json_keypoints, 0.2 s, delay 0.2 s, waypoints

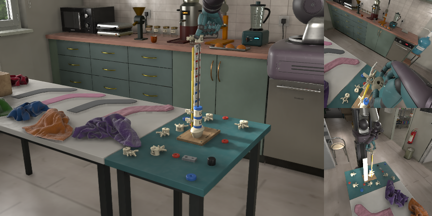R 440 -85 380, 34 4 -94, 10 -100 -1, 19, tips 17 23 107, 17 69 108, 6 45 63, -10 43 56, -22 42 51. Base. Camera -64 1127 561, 45 -83 -32, -88 -47 -1
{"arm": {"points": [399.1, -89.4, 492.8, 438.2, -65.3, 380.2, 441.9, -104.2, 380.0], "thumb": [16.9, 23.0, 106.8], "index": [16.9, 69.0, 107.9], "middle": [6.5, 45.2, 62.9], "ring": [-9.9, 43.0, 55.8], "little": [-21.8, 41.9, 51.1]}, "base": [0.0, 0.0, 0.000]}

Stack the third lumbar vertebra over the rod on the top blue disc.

{"arm": {"points": [398.5, -89.4, 488.8, 437.4, -71.0, 376.2, 440.8, -95.0, 376.1], "thumb": [16.6, 30.8, 103.8], "index": [18.3, 59.9, 105.2], "middle": [6.5, 44.0, 63.0], "ring": [-10.2, 42.4, 55.8], "little": [-21.0, 41.1, 51.0]}, "base": [0.1, 0.0, 0.000]}
